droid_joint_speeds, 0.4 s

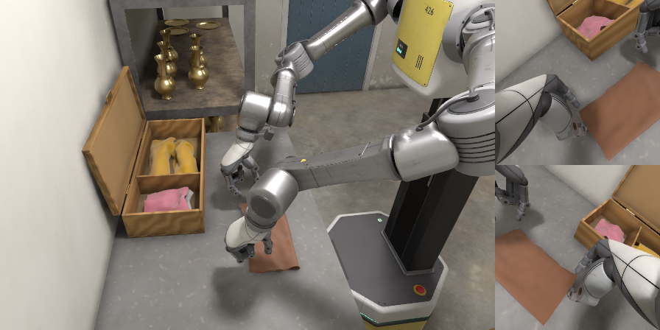R joints 60 5 -65 74 43 -75 68, 622 177 75, -34 10 -93, 93 21 -31, 22, tips 14 24 134, 16 77 136, 7 47 80, -11 43 72. L joints 66 70 -93 94 87 -40 31, 626 397 71, -38 -9 -92, -91 19 36, 21, tips 14 -25 134, 17 -77 135, 7 -46 80, -11 -44 71. Torso joints 790. Base. Camera 710 924 742, -9 -78 -61, -99 12 0

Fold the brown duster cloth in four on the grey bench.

[-0.13, 0.29, -0.05, 0.73, -0.46, -0.25, 0.31, 0.79, 0.000, 0.000, 0.000, 0.000, 0.000, 0.000, 0.000, 0.000, 0.000, 0.000, 0.000, 0.000, -0.07, 0.21, 0.12, 0.12, 0.19, 0.14, -0.81, 0.80, 0.000, 0.000, 0.000, 0.000, 0.000, 0.000, 0.000, 0.000, 0.000, 0.000, 0.000, 0.000, 0.000, 0.000, 0.000, 0.000]
